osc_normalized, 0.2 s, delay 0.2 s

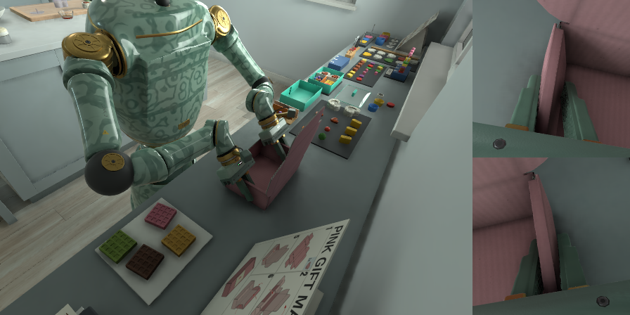R 531 -105 810, 66 0 -75, 0 -100 -1, 15. L 534 112 818, 67 -2 -74, -1 -100 2, 23. Base. Camera 732 -547 1389, -38 63 -67, 81 58 8

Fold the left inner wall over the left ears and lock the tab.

[0.000, 0.000, 0.000, 0.000, 0.000, 0.000, 0.72, 0.000, 0.000, 0.000, -0.002, -0.008, 0.009, 0.99, 0.000, 0.000, 0.000]
